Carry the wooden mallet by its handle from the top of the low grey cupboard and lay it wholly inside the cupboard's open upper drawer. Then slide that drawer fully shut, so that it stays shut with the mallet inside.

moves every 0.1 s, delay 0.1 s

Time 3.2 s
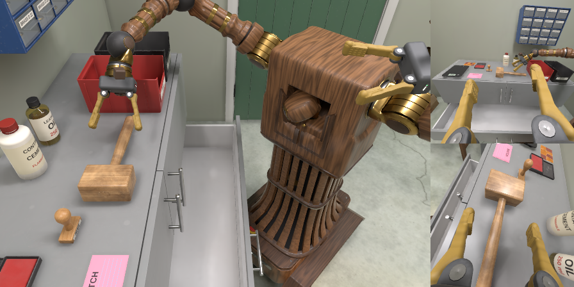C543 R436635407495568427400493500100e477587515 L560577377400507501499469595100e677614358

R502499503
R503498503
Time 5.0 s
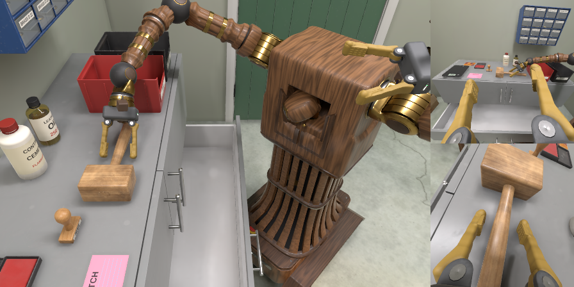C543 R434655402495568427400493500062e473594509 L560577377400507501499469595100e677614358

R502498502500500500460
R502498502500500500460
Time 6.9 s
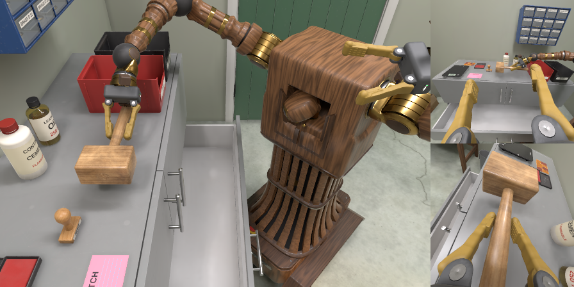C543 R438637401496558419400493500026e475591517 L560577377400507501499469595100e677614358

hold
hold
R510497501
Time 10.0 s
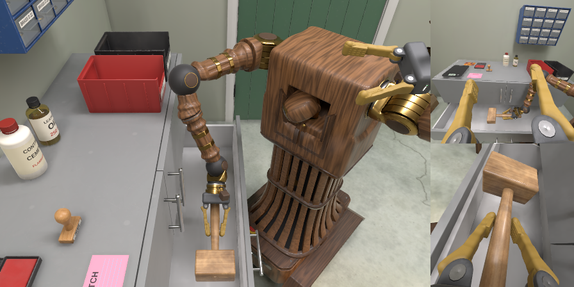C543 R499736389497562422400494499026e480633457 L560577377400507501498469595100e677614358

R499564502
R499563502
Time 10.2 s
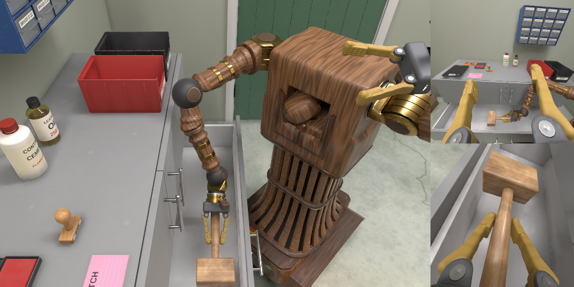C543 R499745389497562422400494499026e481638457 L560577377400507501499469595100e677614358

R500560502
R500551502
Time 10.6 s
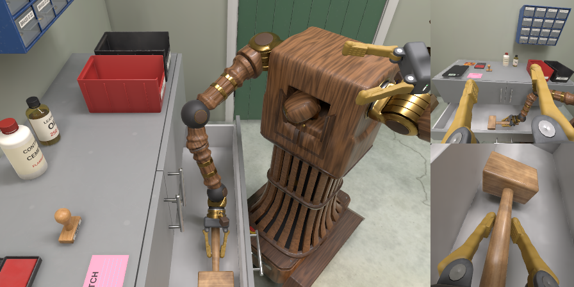C543 R499766389497562422400494499026e486660459 L560577377400507501498469595100e677614358

R499523502e518529503
R499518501e517525502
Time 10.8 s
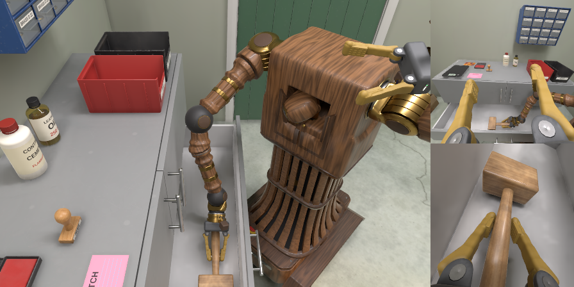C543 R499773389497562422400494499026e490668460 L560577377400507501499469595100e677614358

R500515501
R501509502
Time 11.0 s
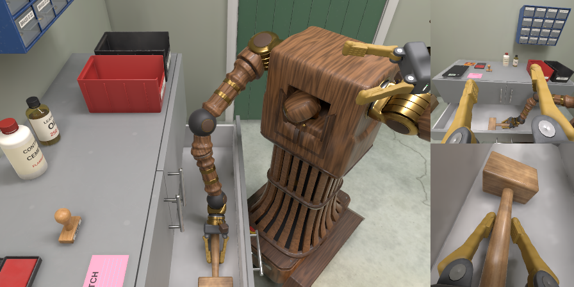C543 R498776389497562422400494499026e492671460 L560577377400507501499469595100e677614358

R501504502
hold
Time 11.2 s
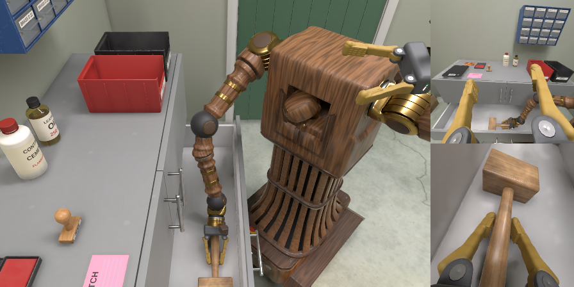C543 R498777389497561421400494499026e493673461 L560577377400507501499469595100e677614358

hold
hold
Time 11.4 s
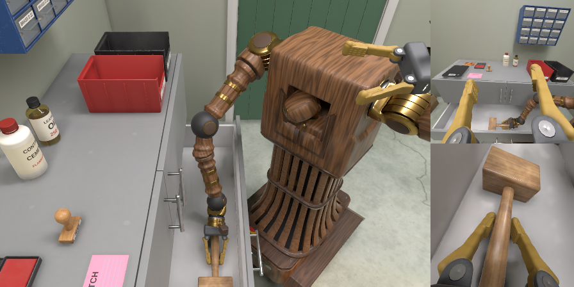C543 R498777389496561421400494499026e493673461 L560577377400507501499469595100e677614358

R501499501501500500536
hold
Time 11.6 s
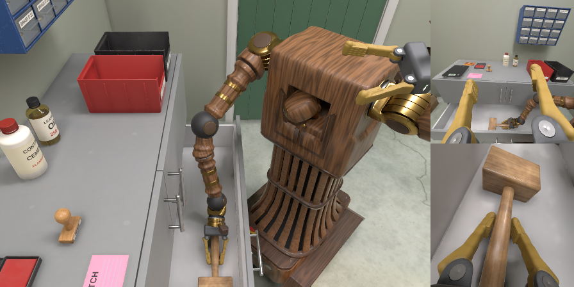C543 R498778389496562421400494500032e493673461 L560577377400507501499469595100e677614358

hold
hold
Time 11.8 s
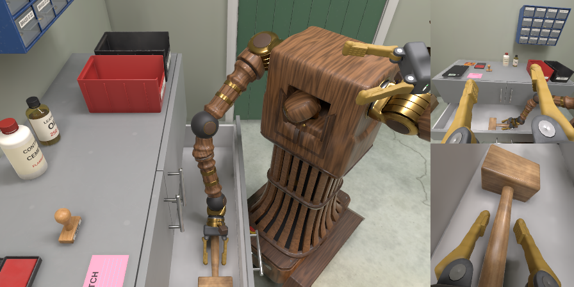C543 R498778389496562422400494500062e493673461 L560577377400507501499469595100e677614358

R503497500
R503490500
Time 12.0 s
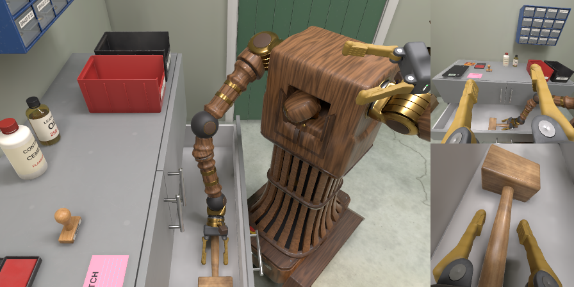C543 R498778389497562422400494499062e493672461 L560577377400507501499469595100e677614358

R503480500
R502465501
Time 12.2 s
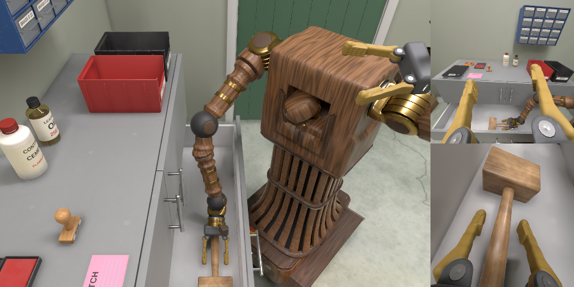C543 R499775389496562422400494499062e491670460 L560577377400507501499469595100e677614358

R502453501
R502442500
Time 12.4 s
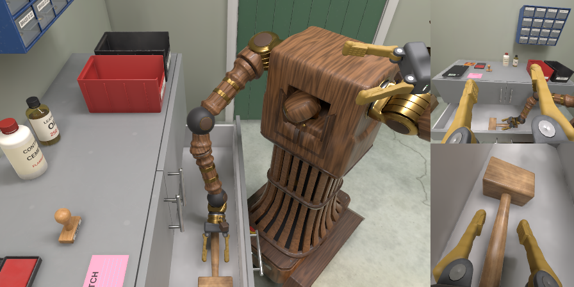C543 R499768389496562422400494500062e488663459 L560577377400507501499469595100e677614358

R502436500e481447494
R501432500e484442495
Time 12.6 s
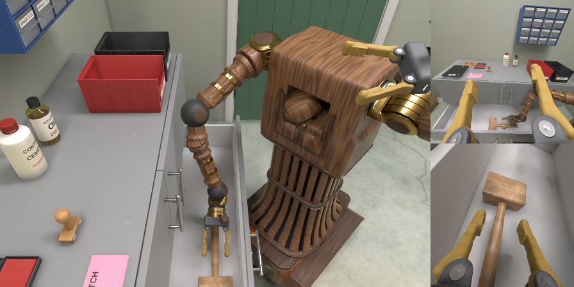C543 R499757389496562422400494500062e484653458 L560577377400507501499469595100e677614358

R501432500e487442498
R501435499e490445501
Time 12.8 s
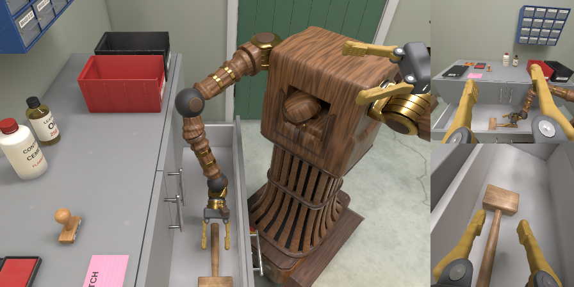C543 R499749389496562422400494500062e482648458 L560577377400507501499469595100e677614358

R501441500e494452501
R501452500
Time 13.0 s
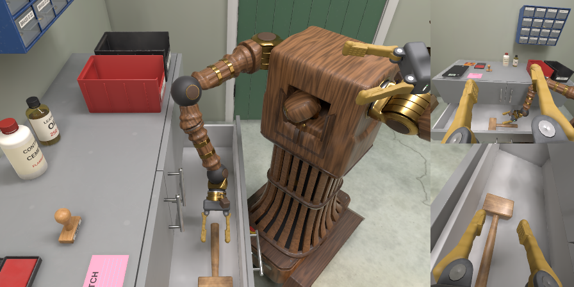C543 R499735389496562422400494500062e480632458 L560577377400507501499469595100e677614358

R501464500
R501480500
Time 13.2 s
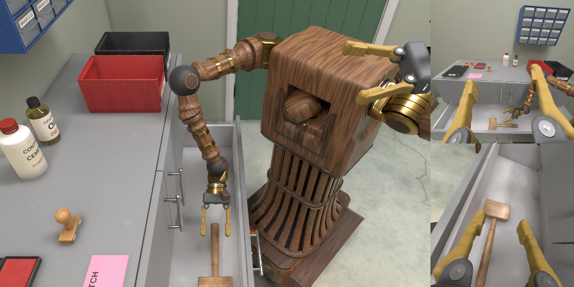C543 R499728389496562422400494500062e480625458 L560577377400507501499469595100e677613358

hold
hold
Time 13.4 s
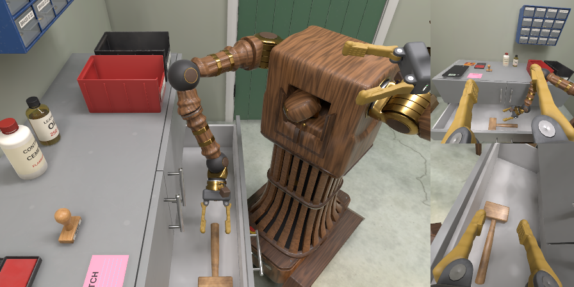C543 R499726389496562422400494499062e479624459 L560577377400507501499469595100e677613358

hold
hold
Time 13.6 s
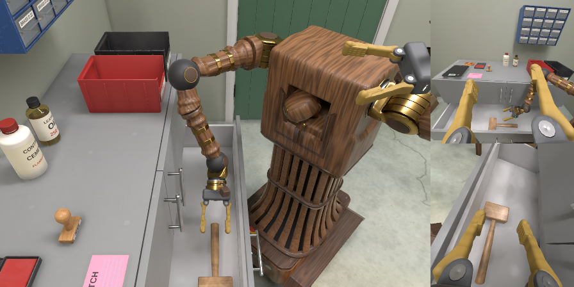C543 R499726389496562422400494499062e479624459 L560577377400507501499469595100e677613358

hold
hold
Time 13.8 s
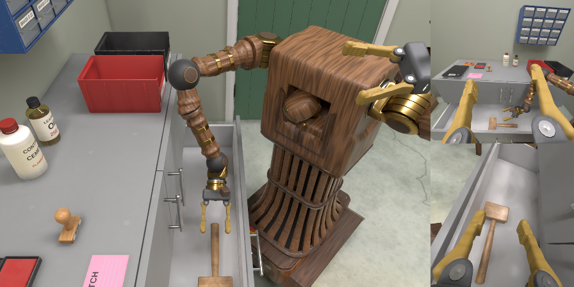C543 R499726389496562422400494499062e479624459 L560577377400507501499469595100e677613358

R501499500
hold
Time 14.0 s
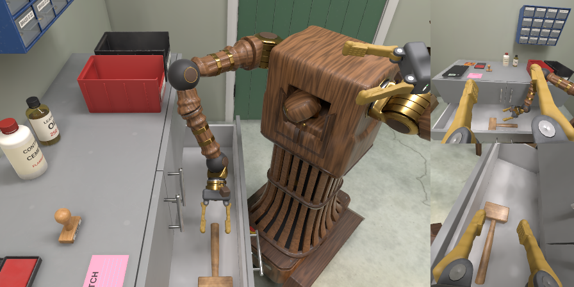C543 R499726389496562422400494499062e479624459 L560577377400507501499469595100e677613358

hold
Re495510506
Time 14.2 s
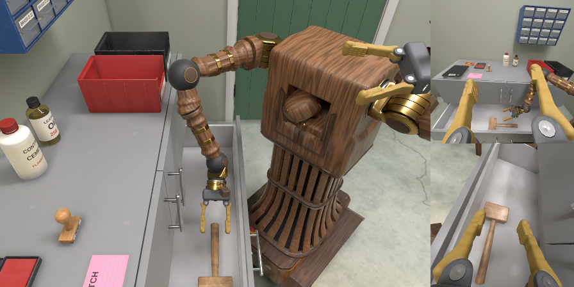C543 R499726389496562422400494500062e479624459 L560577377400507501499469595100e677613358

Re488518516
Re481525527
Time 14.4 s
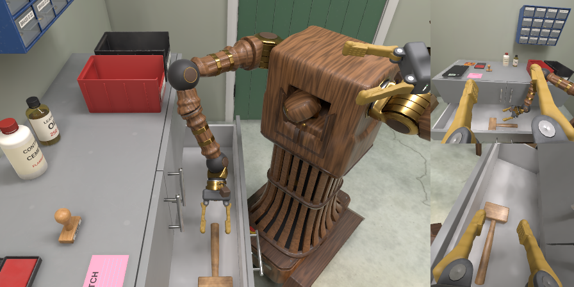C543 R499726389496562422400494500062e478625461 L560577377400507501499469595100e677614358

Re480530532
Re482533533
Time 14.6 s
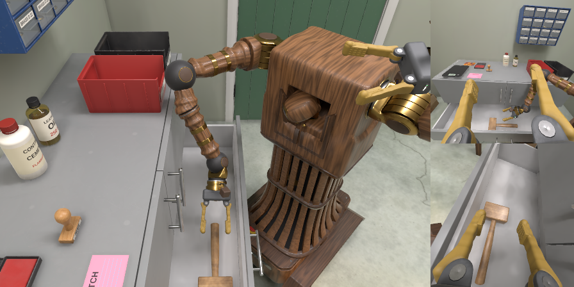C543 R499726389496562422400494500062e474629466 L560577377400507501499469595100e677614358

R501499501500500500460e486532530
R505499501501501501460e494523515
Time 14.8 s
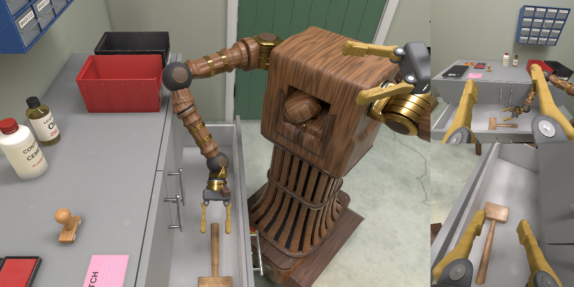C543 R499726389496562422400494500057e471634472 L560577377400507501499469595100e677614358

R512499501502504503460
R500500500500500500460 L501500501
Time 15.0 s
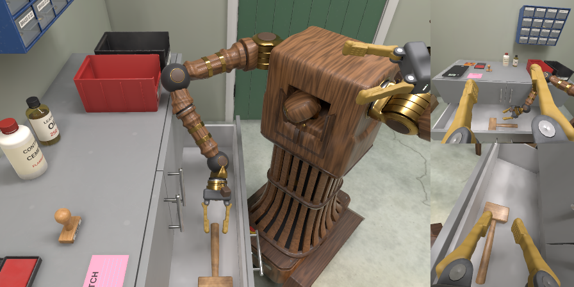C543 R499726389496562422400493500022e471635473 L560577377400507501499469595100e677614358

hold
hold
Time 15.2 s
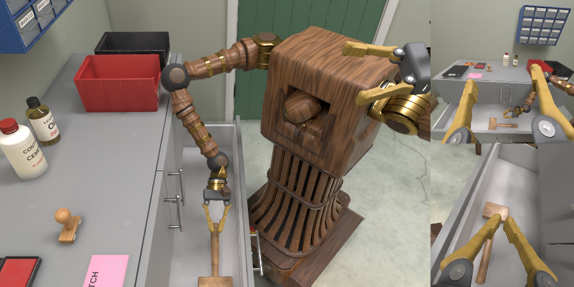C543 R499726389496562422400493500000e471635473 L560577377400507501499469595100e677614358

R501499501
hold
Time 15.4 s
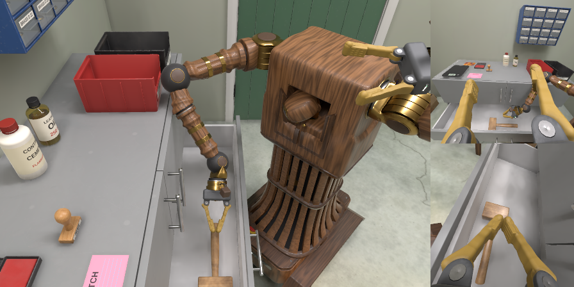C543 R499726389496562422400494500000e471635473 L560577377400507501499469595100e677614358

hold
R505499501501502501500
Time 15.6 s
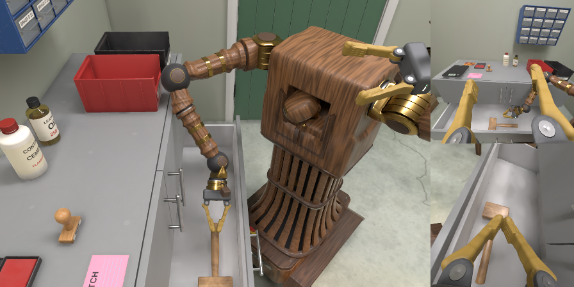C543 R499726389496562422400494500000e471635473 L560577377400507501499469595100e677614358

R511499501502504503500
R519499501504506505500
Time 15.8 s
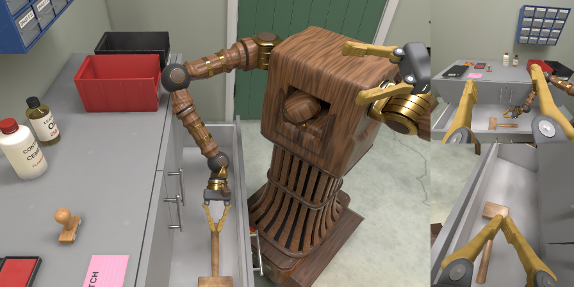C543 R500726389494563423400493502000e472635471 L560577377400507501499469595100e677614358

R525499502505509508500
R532499503506512510500
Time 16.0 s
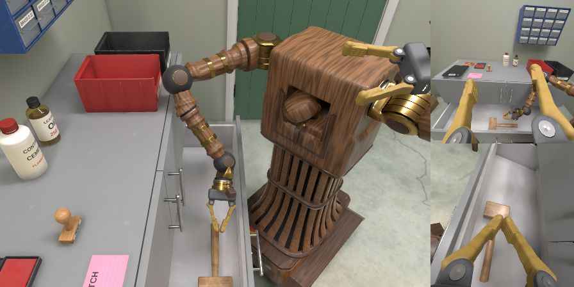C543 R504726389488565425401489506000e475633466 L560577377400507501498469595100e677614358

R537500504507514511500
R539500505508515512500
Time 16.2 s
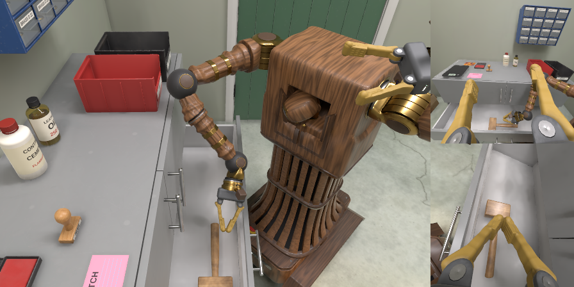C543 R510726389478567429403482513000e480633457 L560577377400507501498469595100e677614358

R540500505509515512500
R537500505508514512500
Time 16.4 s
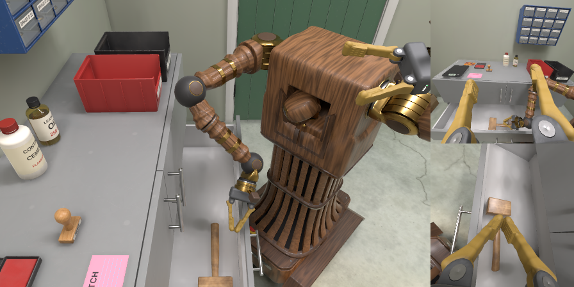C543 R517726390467568435406474521000e488635449 L560577377400507501498469595100e677614358

R534500504507513511500
R528500504506510508500
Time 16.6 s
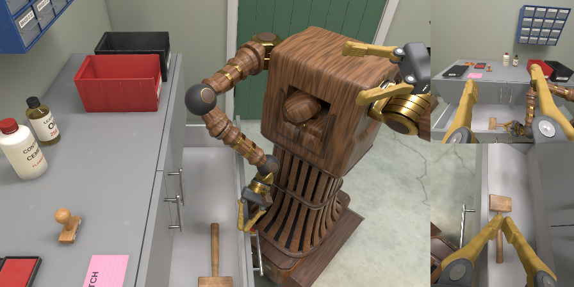C543 R523726391458568441409467527000e495637443 L560577377400507501498469595100e677614358

R521499503504508506500
R512499502
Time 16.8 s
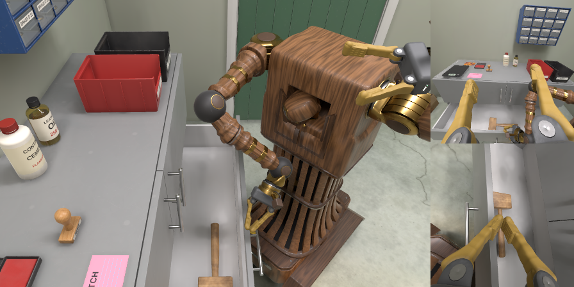C543 R527726391452568445412463530000e500639439 L560577377400507501498469595100e677614358

R506499501501502502500
hold
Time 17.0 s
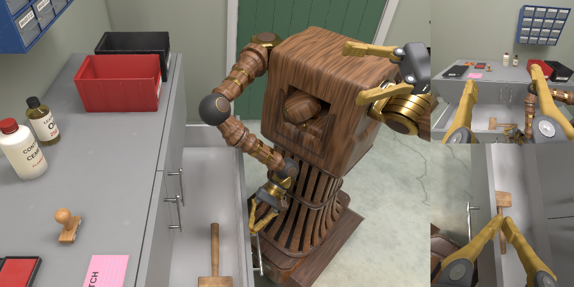C543 R528726391450568447413461532000e502640438 L560577377400507501499469595100e677614358

hold
hold
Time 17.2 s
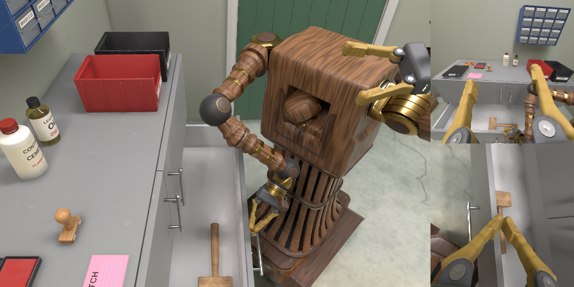C543 R528726391450568447414461532000e502640438 L560577377400507501499469595100e677614358

hold
Re492511507
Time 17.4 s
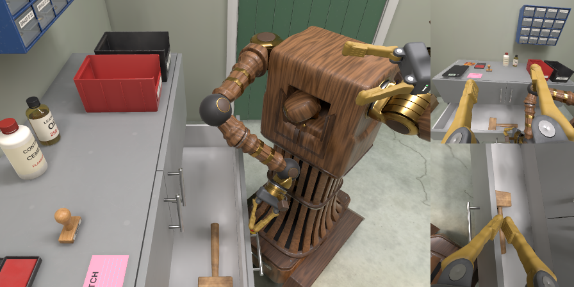C543 R528726391450568447414461532000e502640438 L560577377400507501499469595100e677614358

Re487519512
R502501501501501501500e489524512
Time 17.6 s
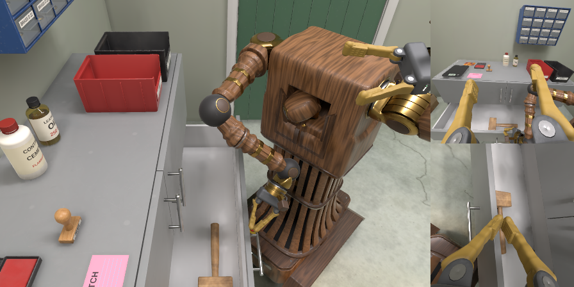C543 R528726391450568447414461532000e501642439 L560577377400507501499469595100e677614358

R506504502501503502500e498524507
R512509502503505504500e512525499
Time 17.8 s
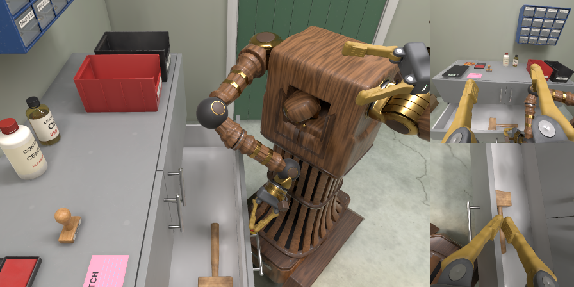C543 R529727391449568448414460532000e500646441 L560577377400507501499469595100e677614358

R518514503504508507500
R522519503506510509500
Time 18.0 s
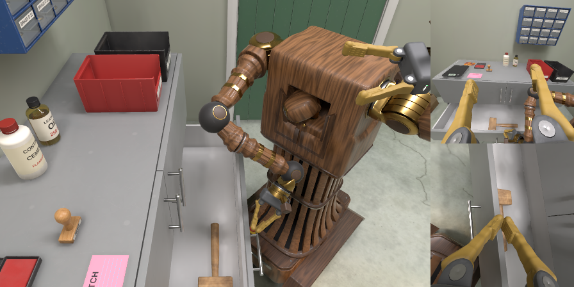C543 R530728391446568451416458534000e501649440 L560577377400507501499469595100e677614358

R523523504506511509500
R519530503505510507500e537538498
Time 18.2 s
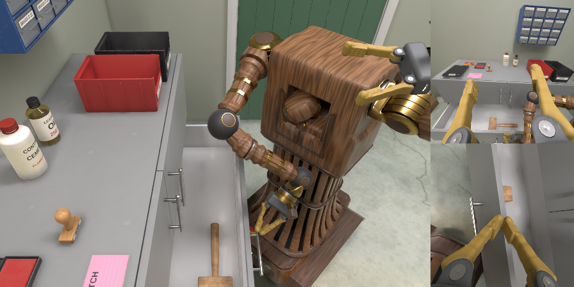C543 R535733392437566459422450538000e512656437 L560577377400507501498469595100e677614358

R512541502503506505500e526549511
R501545502e514548519
